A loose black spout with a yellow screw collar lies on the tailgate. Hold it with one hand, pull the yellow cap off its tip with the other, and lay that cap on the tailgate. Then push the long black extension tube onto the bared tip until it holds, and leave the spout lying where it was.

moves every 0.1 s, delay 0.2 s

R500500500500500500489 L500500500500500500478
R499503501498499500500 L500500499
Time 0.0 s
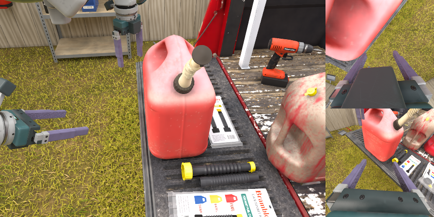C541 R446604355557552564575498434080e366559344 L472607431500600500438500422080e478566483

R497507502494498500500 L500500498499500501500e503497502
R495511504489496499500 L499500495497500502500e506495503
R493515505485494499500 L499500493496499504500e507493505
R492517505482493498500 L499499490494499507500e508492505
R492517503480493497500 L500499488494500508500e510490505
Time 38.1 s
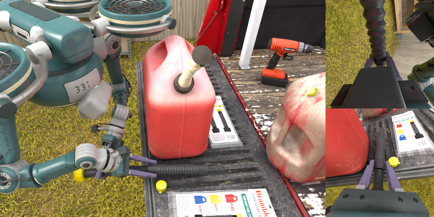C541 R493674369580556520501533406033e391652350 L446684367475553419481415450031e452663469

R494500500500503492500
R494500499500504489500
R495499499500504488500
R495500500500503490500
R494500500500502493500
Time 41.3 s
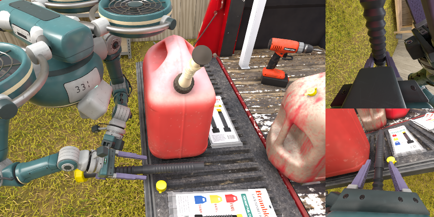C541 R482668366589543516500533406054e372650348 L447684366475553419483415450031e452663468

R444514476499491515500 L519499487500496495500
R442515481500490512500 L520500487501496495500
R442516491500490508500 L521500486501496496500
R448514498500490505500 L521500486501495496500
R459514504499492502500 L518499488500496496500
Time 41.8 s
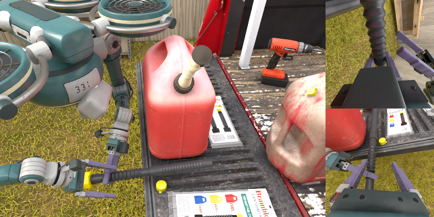C541 R456672355574562526507532406074e355624336 L455684360483555418480417448031e454664462

R471512506499494501500 L513499492500497496500
R485508505 L507499496
R494503502500498501500
hold
L500500500
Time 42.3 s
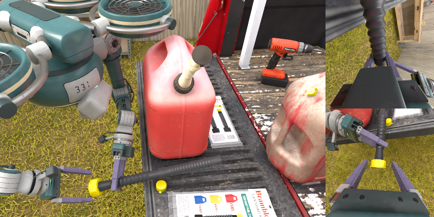C541 R441678356569564533515531406074e351611335 L461684356490556418479418447031e455663458

hold
R503506502
R507516507
R511524511
R512525512
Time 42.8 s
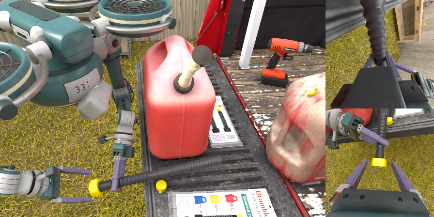C541 R441679357568565533516532406074e352615336 L461684356490556418479418447031e455663458

R509519508e507524505
hold
R501503500
hold
R500500500500500500460
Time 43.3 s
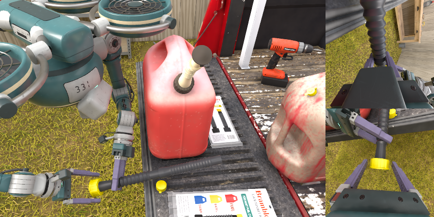C541 R445687361568565534516532407074e354626338 L461684356490556418479418447031e455663458

R500500500500500500460
R500500500500500500460
R500500500500500500460
R500500500500500500460
R500500500500500500490
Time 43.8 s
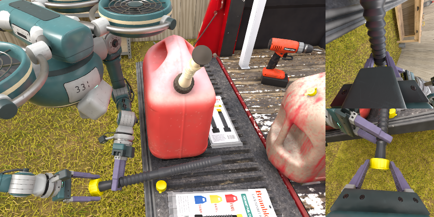C541 R445687360568565534516532406056e354626338 L461684356490556418479418447031e455663458

R500500500500500500490
R500500500500500500490
hold
hold
hold
hold
hold
L500500500500500500527
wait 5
